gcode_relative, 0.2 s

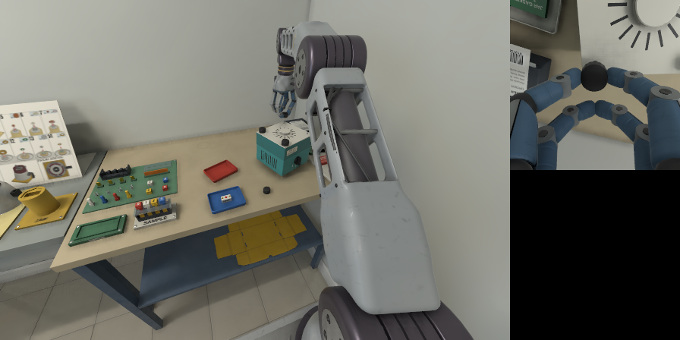R 1018 -203 195, 0 0 -100, -34 94 0, 21, tips 19 -19 146, 18 18 146, -18 5 142, -18 -6 142. Base. Head -19 39. Camera 321 162 503, 74 -26 -63, -33 -94 0

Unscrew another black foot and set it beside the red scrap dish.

G91 G1 X-4.3 Y5.7 Z2.0 A0.1 B0.2 C-4.2 S5.8
